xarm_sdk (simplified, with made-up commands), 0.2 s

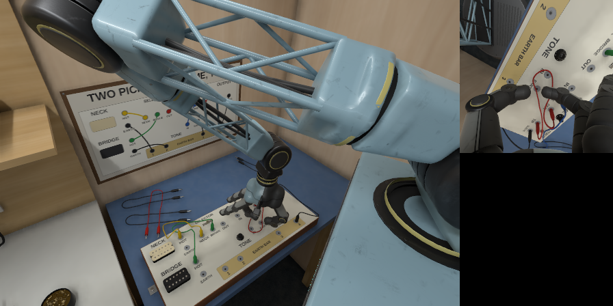R 371 -150 80, 0 1 -100, 99 16 0, 18, tips 0 -22 157, 30 123 158, 0 19 160, -30 125 157. Base. Camera 182 341 724, 44 -68 -59, -84 -55 2
arm.set_servo_cartesian([370.6, -150.4, 80.2, 180.0, -0.3, 99.4])
arm.set_gripper_position(102)
arm.move_thumb(0.0, -22.3, 157.5)
arm.move_index(30.3, 123.5, 158.2)
arm.move_middle(0.0, 19.3, 160.0)
arm.move_ring(-30.3, 124.9, 156.8)
base.move(0.0, 0.0, 0.0)

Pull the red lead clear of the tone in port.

arm.set_servo_cartesian([367.4, -149.6, 59.3, 179.9, -0.3, 104.3])
arm.move_thumb(0.0, -22.2, 157.5)
arm.move_index(30.3, 125.2, 156.3)
arm.move_middle(0.0, 19.4, 160.0)
arm.move_ring(-30.3, 125.2, 156.9)
